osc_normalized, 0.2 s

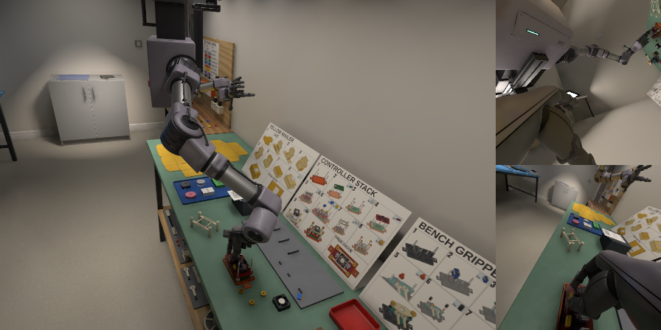R 167 -620 58, -21 -1 -98, 8 100 -2, 5, tips 15 33 124, 22 63 126, 5 43 71, -11 40 64, -27 38 57. L 359 107 417, 74 -64 18, 66 65 -39, 96, tips 15 12 123, 26 -105 124, 5 -106 125, -16 -106 122, -40 -102 103. Base. Camera 7 -1306 727, 24 87 -44, 97 -23 7

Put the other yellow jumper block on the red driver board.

[0.007, -0.011, 0.017, 0.061, -0.101, 0.184, 1.00, 0.013, 0.133, -0.050, -0.013, -0.126, -0.060, 0.000, 0.003, -0.023, -0.004, 0.000, -0.022, -0.002, 0.001, -0.019, 0.000, 0.000, 0.000, 0.000, 0.000, 0.000, -1.00, 0.000, 0.000, 0.000, 0.000, 0.000, 0.000, 0.000, 0.000, 0.000, 0.000, 0.000, 0.000, 0.000, 0.000, 0.000, 0.000, 0.000, 0.000]
